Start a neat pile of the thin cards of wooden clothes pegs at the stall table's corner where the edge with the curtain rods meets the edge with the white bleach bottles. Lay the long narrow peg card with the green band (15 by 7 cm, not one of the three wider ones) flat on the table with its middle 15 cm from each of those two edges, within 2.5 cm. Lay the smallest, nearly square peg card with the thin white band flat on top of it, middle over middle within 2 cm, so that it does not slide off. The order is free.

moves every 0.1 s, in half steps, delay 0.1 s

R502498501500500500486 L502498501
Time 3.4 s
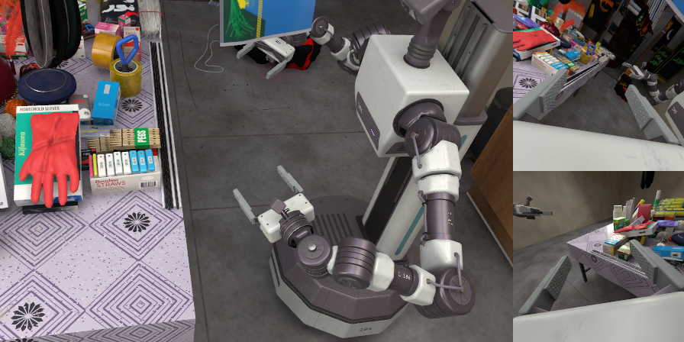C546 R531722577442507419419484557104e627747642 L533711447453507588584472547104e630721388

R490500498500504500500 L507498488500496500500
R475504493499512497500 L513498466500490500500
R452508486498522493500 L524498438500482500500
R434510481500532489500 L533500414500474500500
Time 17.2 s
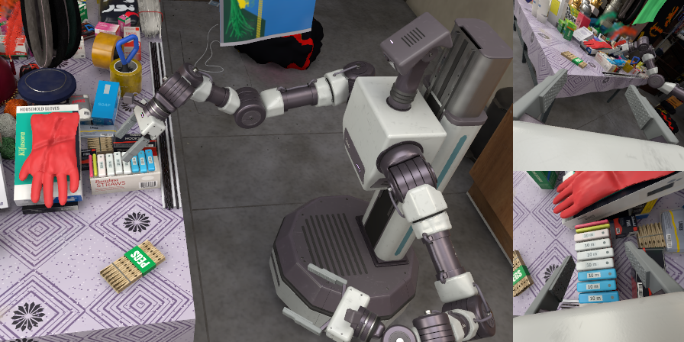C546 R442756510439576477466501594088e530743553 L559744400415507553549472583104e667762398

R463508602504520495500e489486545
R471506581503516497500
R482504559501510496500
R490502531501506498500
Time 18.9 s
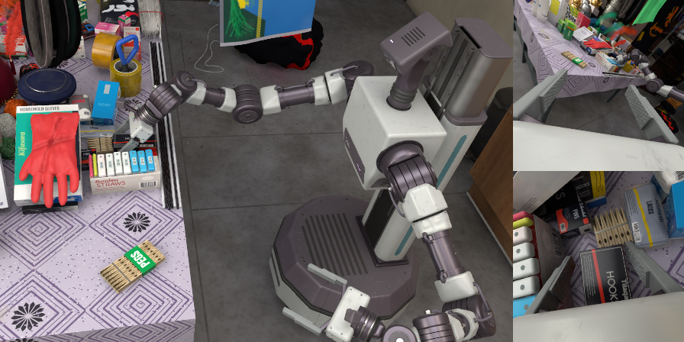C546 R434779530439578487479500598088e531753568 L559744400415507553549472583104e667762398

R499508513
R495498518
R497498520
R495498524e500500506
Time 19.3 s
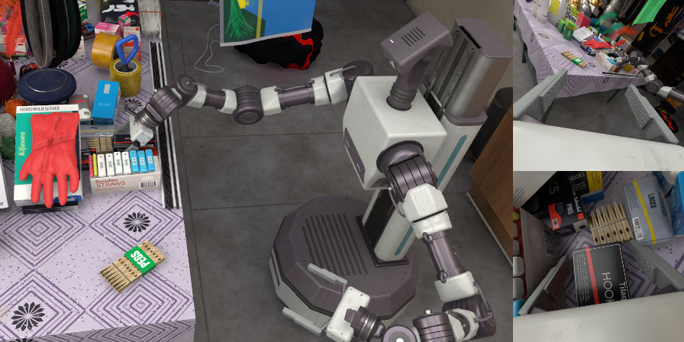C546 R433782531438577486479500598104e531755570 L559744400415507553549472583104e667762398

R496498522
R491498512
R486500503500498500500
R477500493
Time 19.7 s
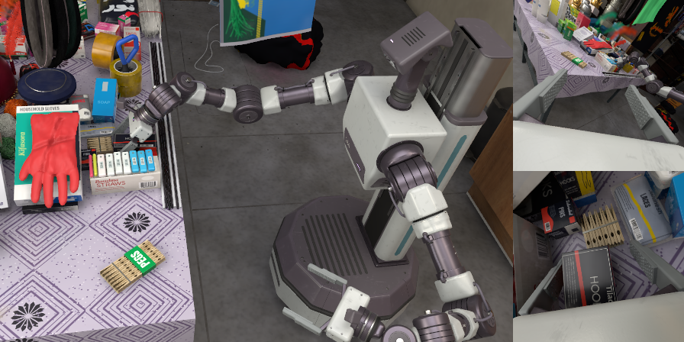C546 R432782534438577486479501598104e531754571 L559744400415507553549472583104e667762398

R468498490500498500500
R461498485500498500500
R463496486500498500500
R466496487
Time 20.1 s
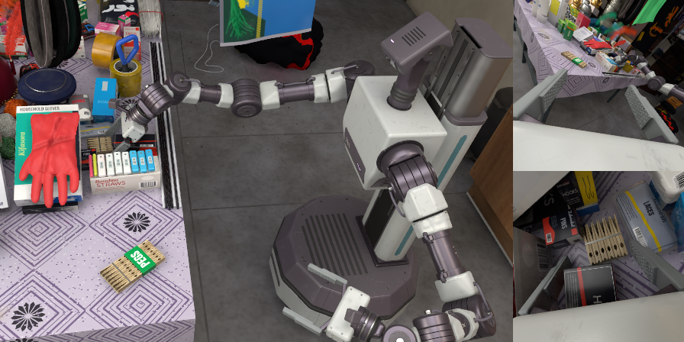C546 R426782533439578486478500598104e529746568 L559744400415507553549472583104e667762398

R473494492499498502500
R481492495
R487492499499498502500
hold
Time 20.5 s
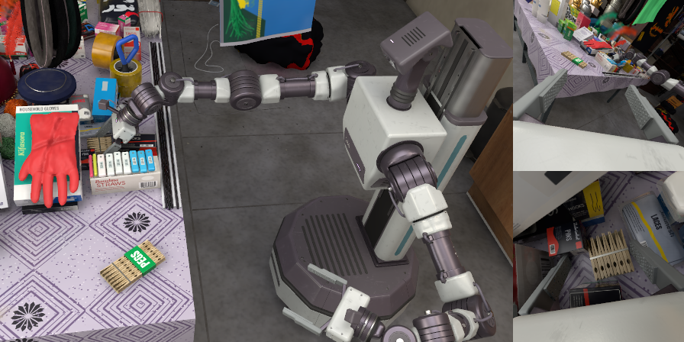C546 R421782531439578485476500597104e527734563 L559744400415507552549472583104e667762398

hold
hold
R496496505
R493496508499504502486
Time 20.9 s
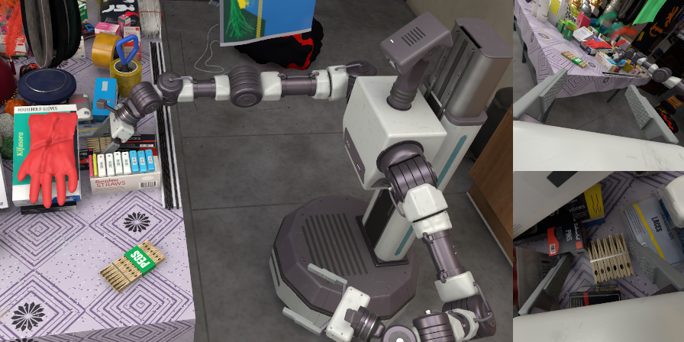C546 R420781531439578484475500597104e527731561 L559744400415507553549472583104e667762398

R492496514
R495498518500502500473e502508501
R497498518
R501500513
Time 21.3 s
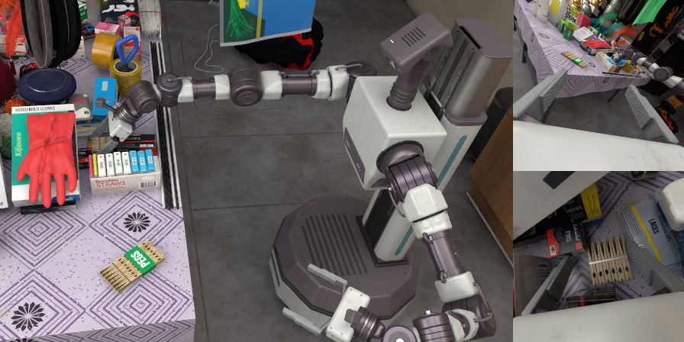C546 R418781532439578485476500597090e527728560 L559745400415507553549472583104e667762398

hold
R505498504499502502500
hold
R505500504500500500480
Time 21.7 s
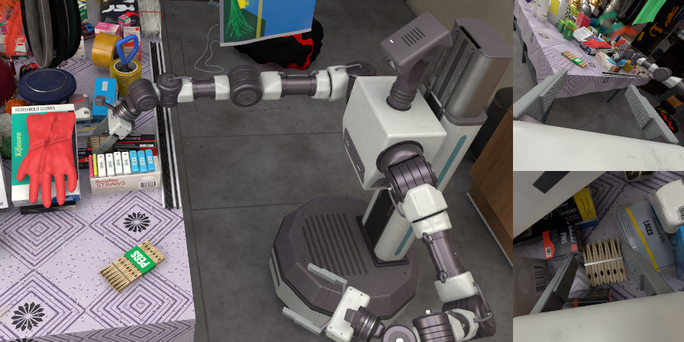C546 R418781534439578485476500597077e527730560 L559744400415507553549472583104e667762398

hold
hold
hold
hold
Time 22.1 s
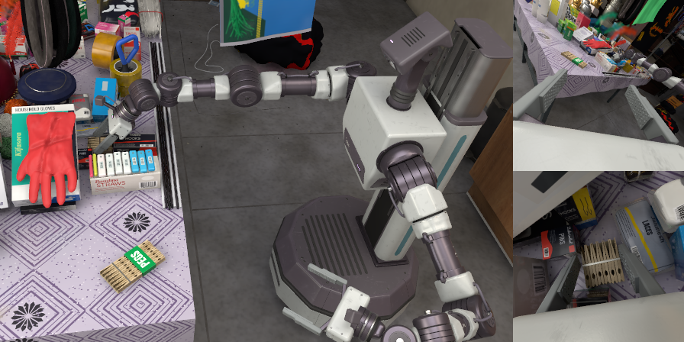C546 R418781534439578485476500597063e527730561 L559744400415507553549472583104e667762398

hold
hold
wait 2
R504474501
R504446501e499480504
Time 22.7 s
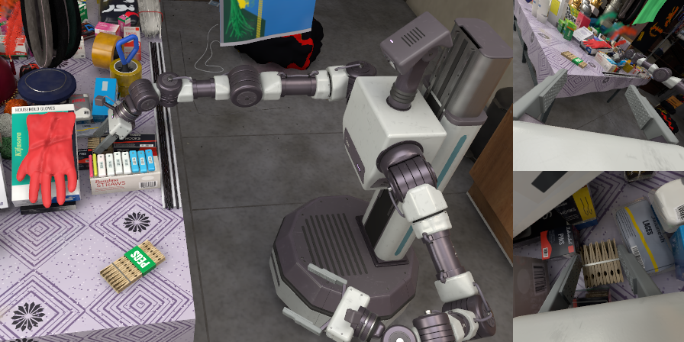C546 R418781534439578485476500597062e527730561 L559744400415507553549472583104e667762398

R504414501e497464503
R506402500499500502500e500450504
R517414494497498501500e499456513
R532434489497496503500e497486529
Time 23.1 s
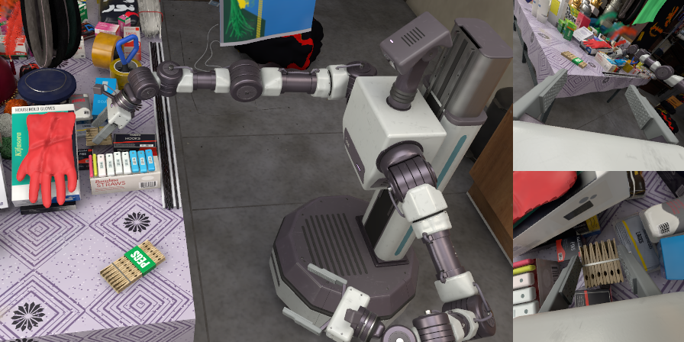C546 R418768534439577485476500597062e526724561 L559744400415507553549472583104e667762398

R544454487497494501500e496518533
R554458476497490503500
R571452454496486505500
R582456433495484507500
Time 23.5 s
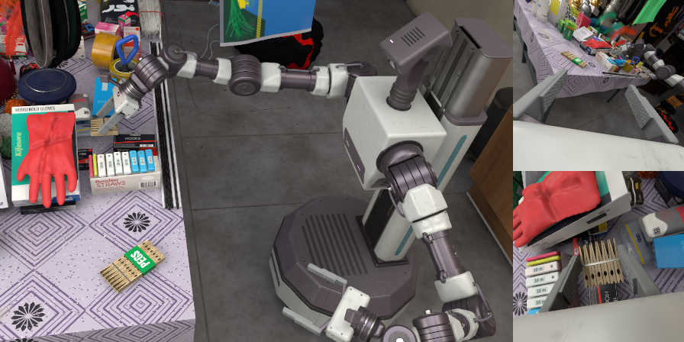C546 R424757530437576482473501596062e526725567 L559744400415507553549472583104e667762398

R579468410495484507500
R571486394495484507500
R564496383495484507500
R560498384493484506500e516538442
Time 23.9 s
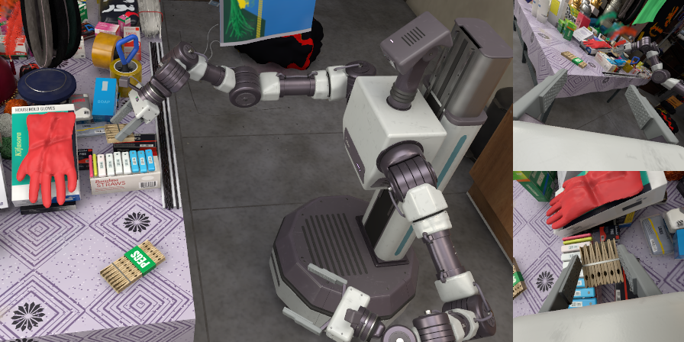C546 R438750515436572474463501593062e527735563 L559744400415507553549472583104e667762398

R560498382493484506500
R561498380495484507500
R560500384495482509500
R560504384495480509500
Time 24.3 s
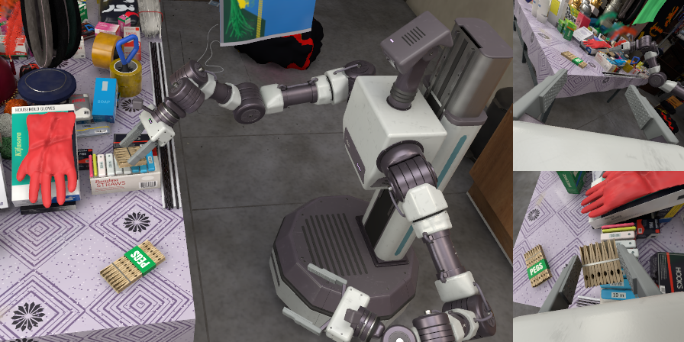C546 R449750492436568465454503589062e530741552 L559744400415507553549472583104e667762398

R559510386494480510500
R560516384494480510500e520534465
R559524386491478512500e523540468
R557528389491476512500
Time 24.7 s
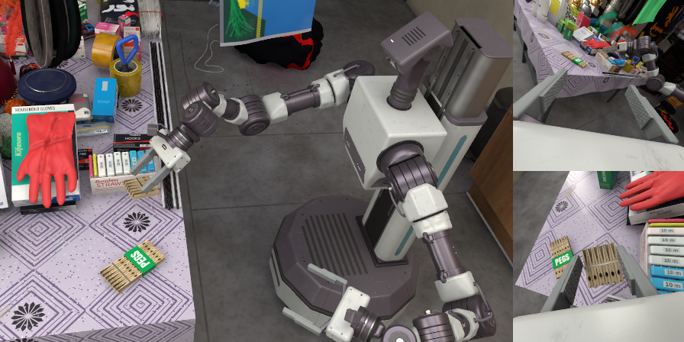C546 R460752469437563455443502582056e534746545 L559744400415507553549472583104e667762398

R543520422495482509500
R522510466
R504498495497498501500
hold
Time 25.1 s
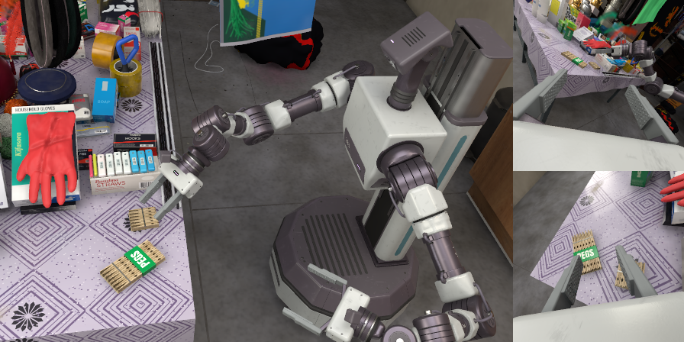C546 R468757453439558446434501575057e536750541 L559744400415507553549472583104e667762398

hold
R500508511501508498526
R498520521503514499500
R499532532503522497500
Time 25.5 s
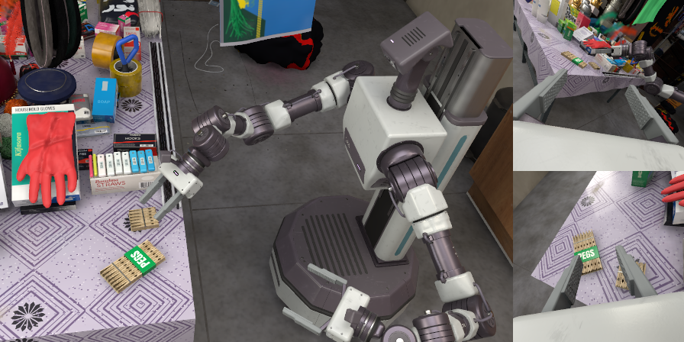C546 R468757454439558446435502576058e537751541 L559744400415507553549472583104e667762398

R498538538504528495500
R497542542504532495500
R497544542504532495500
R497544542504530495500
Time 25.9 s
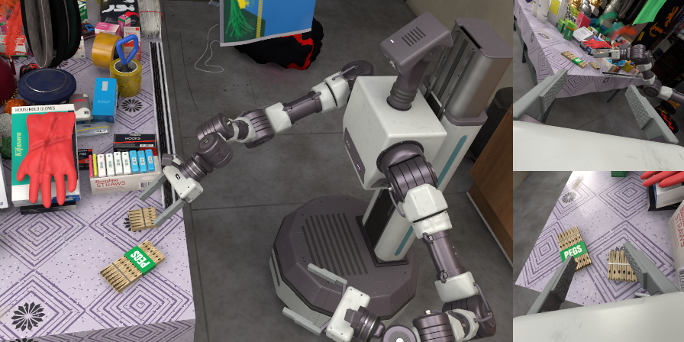C546 R468764460432561458449501586083e538756543 L559744400415507553549472583104e667762398

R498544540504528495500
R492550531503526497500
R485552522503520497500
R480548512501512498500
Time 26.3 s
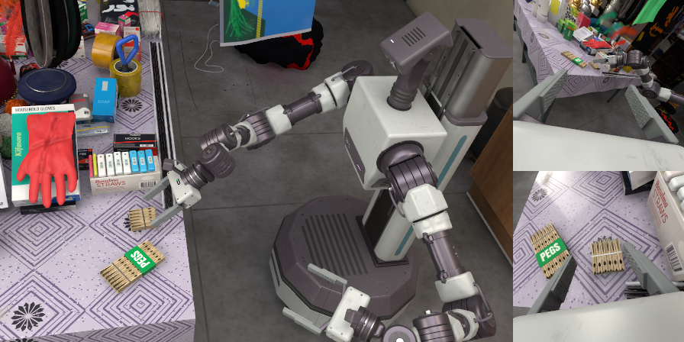C546 R467774467428564473466500594082e539759545 L559744400415507553549472583104e667762398

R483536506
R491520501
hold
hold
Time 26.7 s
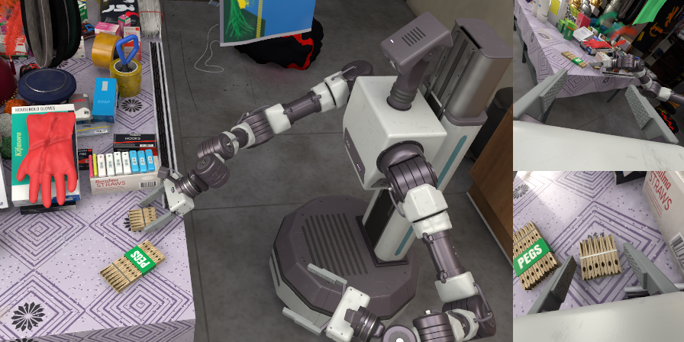C546 R463781468427564478471500596083e538758546 L559744400415507553549472583104e667762398

R502498501500500500474
hold
R501498503
hold
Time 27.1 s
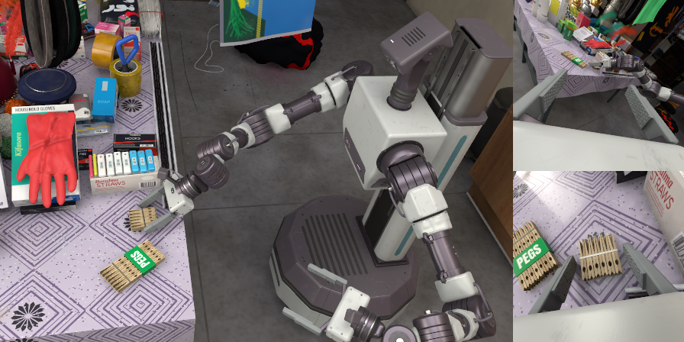C546 R463782468427564478471500596077e538758546 L559744400415507553549472583104e667762398

hold
hold
hold
hold
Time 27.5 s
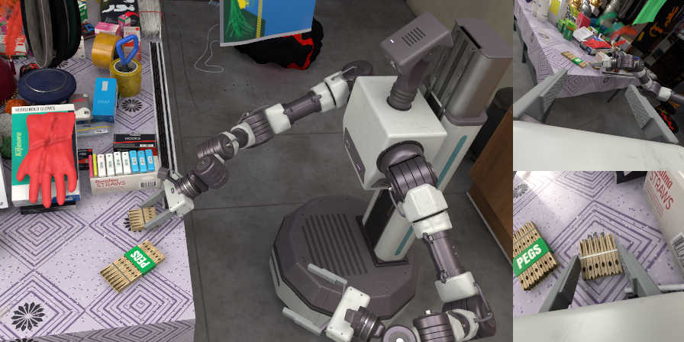C546 R463782468427564478471500596062e538758546 L559744400415507553549472583104e667762398

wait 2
R502474501
R503450497500498500500
R503428475499490502500
R506430451499478504500
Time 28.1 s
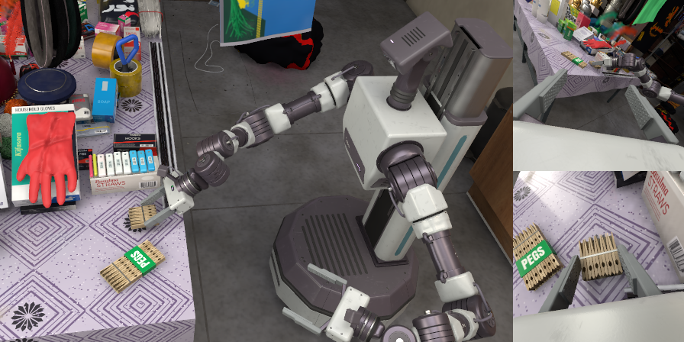C546 R463778468427564478471500596062e538757545 L559744400415507553549472583104e667762398

R506450427498468506500e500464468
R507476415496462505500e503470471
R508494407496458505500
R509494405495456507500
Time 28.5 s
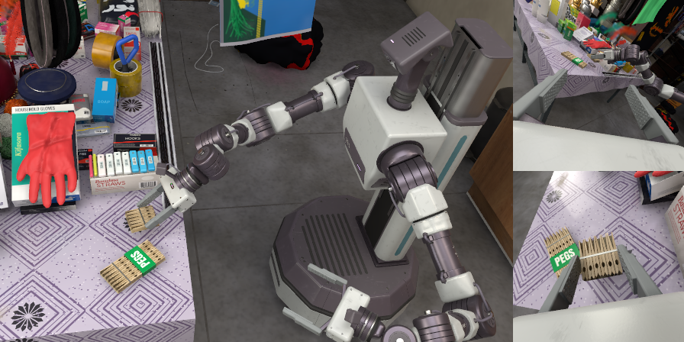C546 R464769456431563464454500589062e538751539 L559744400415507553549472583104e667762398

R510502407495458507500
R504508412496462505500
R497526430497472503500
R487540454
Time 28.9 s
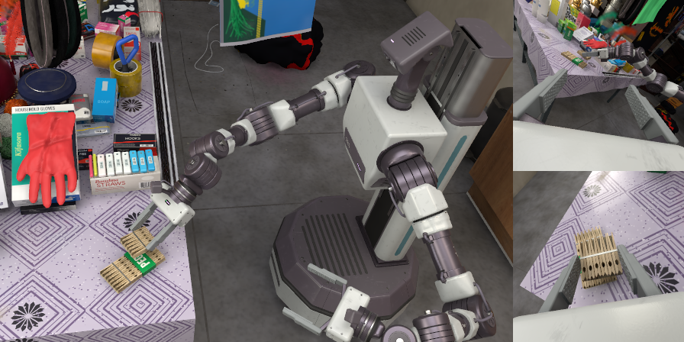C546 R465769437441559445432500573062e539742531 L559744400415507552549472583104e667762398

R488546480
R492536493499500502518
R497520501
R500506504
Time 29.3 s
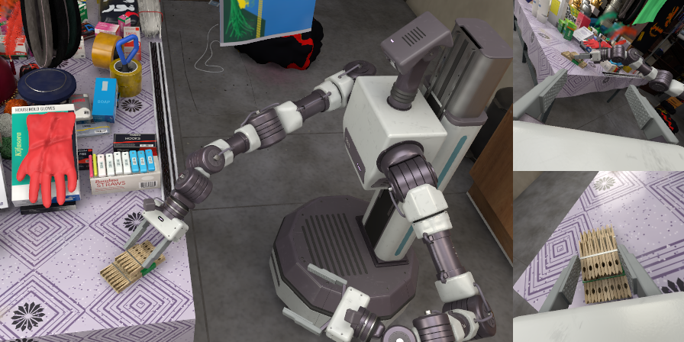C546 R463777430445558441427500569064e543737523 L559745400415507552549472583104e667762398

hold
hold
hold
hold
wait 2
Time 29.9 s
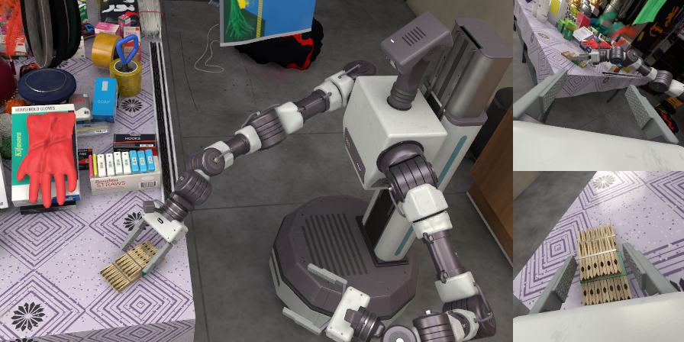C546 R463778431444558441427500569080e543738523 L559744400415507553549472583104e667762398

R505498504
hold
hold
hold
R508480507
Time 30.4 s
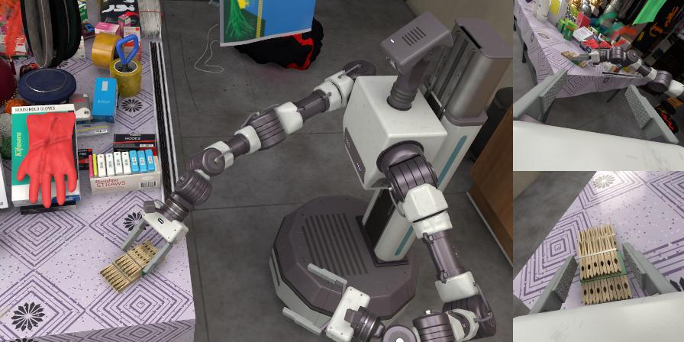C546 R463778431444558441427500569080e543738523 L559744400415507553549472583104e667762398

R514460514
R524438526501500498500
R534426534504500495500
R545422545507500492500e481498531
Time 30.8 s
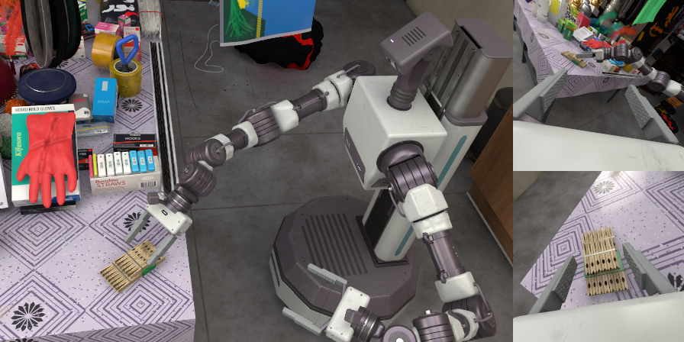C546 R466770434445559441427500569080e540740528 L559744400415507553549472583104e667762398

R551426552510498491500
R551434556511498489500
R545440551512500490500
R536452540510500491500
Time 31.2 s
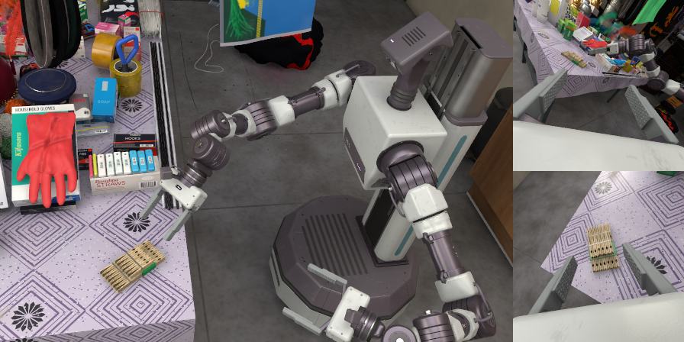C546 R475757443448565445427500568080e537739534 L559744400415507553549472583104e667762398

R528466528507500494500
R517482517
hold
hold
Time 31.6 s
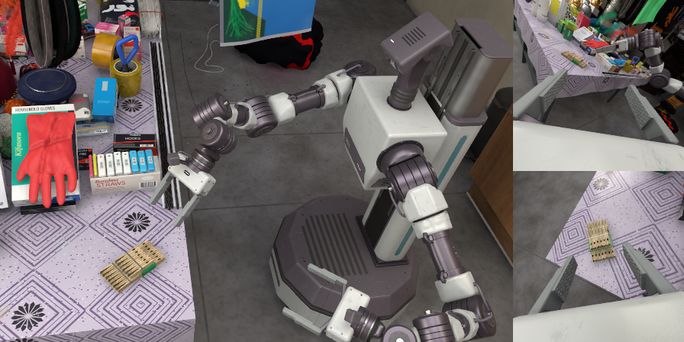C546 R479751448450569447427500569080e537735533 L559744400415507553549472583104e667762398

hold
hold
hold
R502498501
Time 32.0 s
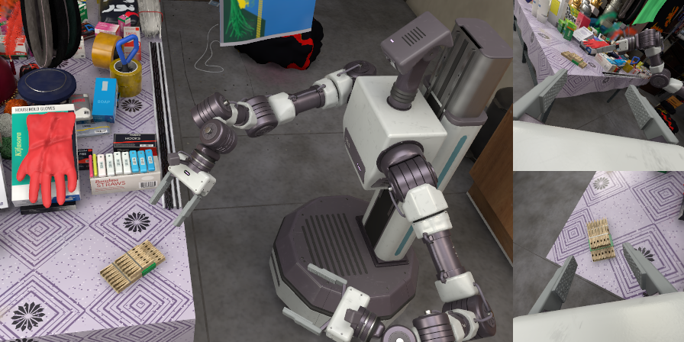C546 R479752448451569447427500569080e537735533 L559744400415507553549472583104e667762398

hold
hold
R502498501
hold
